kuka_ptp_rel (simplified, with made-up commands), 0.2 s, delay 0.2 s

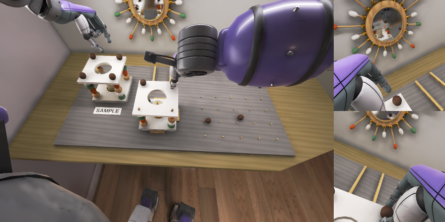R joints 119 13 -102 112 -130 72 -78, 452 112 156, -3 17 -99, 98 18 0, 10, tips 15 29 125, 15 64 125, 7 45 63, -10 43 56. L joints 72 94 -46 114 89 -49 38, 468 363 229, 5 -34 -94, -99 -14 0, 24, tips 15 -20 124, 15 -74 126, 7 -44 74, -10 -40 66. Torso joints 444. Base. Head 20 59. Camera 145 23 492, 48 18 -86, 34 -94 0

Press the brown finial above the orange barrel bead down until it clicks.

R: PTP_REL {A1 0.69, A2 0.24, A3 0.59, A4 0.02, A5 1.03, A6 0.13, A7 -0.59}
R: GRIP(9.1)
R: SET_thumb({thumb_x -0.1, thumb_y 5.0, thumb_z -0.9})
R: SET_index({index_x 0.0, index_y -3.1, index_z -0.8})
R: SET_middle({middle_x -0.9, middle_y -0.6, middle_z 10.7})
R: SET_ring({ring_x 0.0, ring_y -2.6, ring_z 9.7})
